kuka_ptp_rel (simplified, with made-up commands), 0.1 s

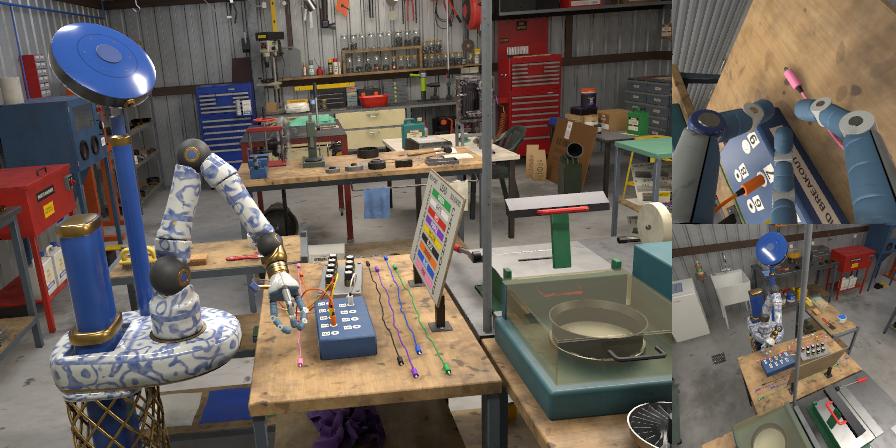R joints 123 -18 125 141 -63 34 -40, 395 -140 983, 21 -69 -69, -10 69 -72, 21, tips 0 -19 147, 16 10 147, -16 9 147. Torso joints 542. Base. Camera 471 -1662 1685, 3 96 -27, 100 -6 -7

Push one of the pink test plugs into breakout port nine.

PTP_REL {A1 0.20, A2 -4.01, A3 -0.67, A4 -0.04, A5 -0.14, A6 -3.09, A7 0.36}
